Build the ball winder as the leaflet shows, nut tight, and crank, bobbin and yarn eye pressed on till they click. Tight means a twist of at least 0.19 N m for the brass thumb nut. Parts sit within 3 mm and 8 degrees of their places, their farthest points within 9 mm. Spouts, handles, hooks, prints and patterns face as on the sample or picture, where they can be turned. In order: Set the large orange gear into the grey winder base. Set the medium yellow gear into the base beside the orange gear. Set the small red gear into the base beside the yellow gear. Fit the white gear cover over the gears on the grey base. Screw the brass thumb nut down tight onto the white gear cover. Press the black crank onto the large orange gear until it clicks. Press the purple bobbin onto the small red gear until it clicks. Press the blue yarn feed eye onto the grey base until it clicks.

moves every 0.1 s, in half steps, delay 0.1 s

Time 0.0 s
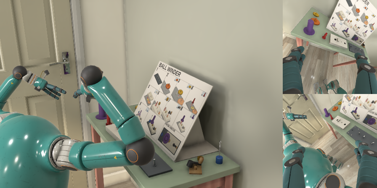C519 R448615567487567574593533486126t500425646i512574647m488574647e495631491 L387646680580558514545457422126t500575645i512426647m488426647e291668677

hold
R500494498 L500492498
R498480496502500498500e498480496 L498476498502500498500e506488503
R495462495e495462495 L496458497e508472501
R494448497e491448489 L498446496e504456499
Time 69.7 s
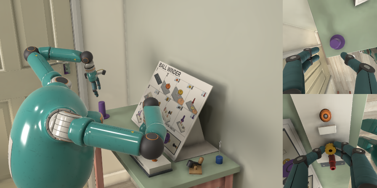C519 R502688599493599515405498468021t500480645i512518646m488518646e505640517 L430661730515595527504527404055t500537645i512465647m488464647e347597712

R485500496485500494500t500497500i500503500m500503500
R479494495481500492500t500498500i500505500m500505500
R475492491479500491500t500490499i500513500m500513500
R477496481485500494500t500490499m500512500
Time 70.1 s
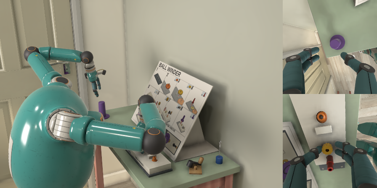C519 R499687598498600505405499469034t500471646i512522646m488522646e506638521 L430661731515595527504527404055t500537645i512465647m488464647e347597712

R484498468494500497500t500494498
R483498466t500499499m500504500
R478500473t500503499
R472500487t500504500
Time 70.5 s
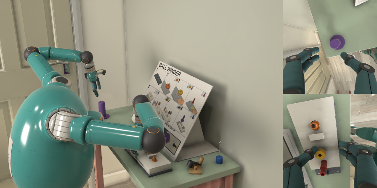C519 R495687592500600500405500469055t500460645i512532646m488532646e506636520 L430660730515595527504527404055t500537645i512465647m488464647e347597712

R468500502t500505500
R470500518t500505500
R478500533t500505500
R490500546t500502501
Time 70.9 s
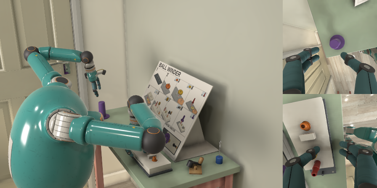C519 R489687594500600500405500469046t500469644i512532646m488532646e507637522 L430660730515595527504527404055t500537645i512465647m488464647e347597712

R506500546t500498501
R517502536t500495502
R525502525t500493502
R532502512t500492502
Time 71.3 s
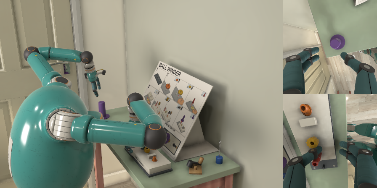C519 R490687601500600500405500468044t500471645i512532646m488532646e508638529 L430661731515595527504527404055t500537645i512465647m488464647e347597712

R536502499t500492501
R530500482500500500500t500494500
R520500469t500496500
R508500465
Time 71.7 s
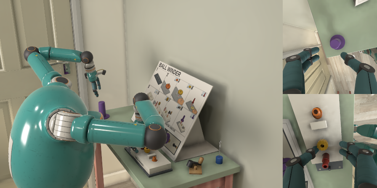C519 R497687599500600500405500468054t500461646i512532646m488532646e507637526 L430661731515595527504527404055t500537645i512465647m488464647e347597712

R497502464t500501500
R486500470t500503499
R479500477t500504499
R472500487t500505499
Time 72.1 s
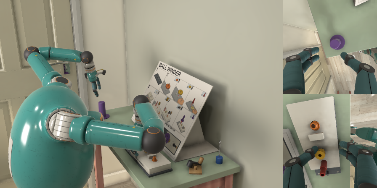C519 R495687593500600500405500468055t500460646i512532646m488532646e506637520 L430660730515595527504527404055t500537645i512465647m488464647e347597712

R468500500t500506499
R470500520t500506500
R478500535t500505500
R492500543
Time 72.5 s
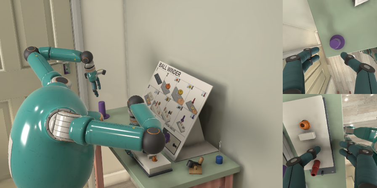C519 R489687593500600499405500469046t500469645i512532646m488532646e506637520 L430660730515595527504527404055t500537645i512465647m488464647e347597712

R505502542t500497501
R517502536t500494501
R526500527t500492501
R532500512t500491501
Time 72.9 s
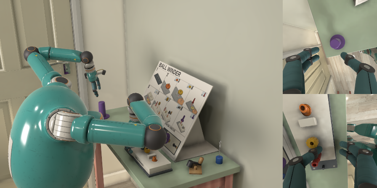C519 R490687601500600500405499468044t500471645i512532646m488532646e508638529 L430661731515595527504527404055t500537645i512465647m488464647e347597712

R536502499t500492501
R532502482
R522500469
R508500465
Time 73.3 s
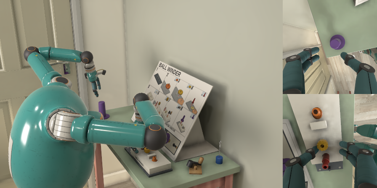C519 R497687599500600500405500468053t500462646i512532646m488532646e508638527 L430661731515595527504527404055t500537645i512465647m488464647e347597712

R495500464t500501500
R486500470t500503500
R479500477
R472500489t500505499
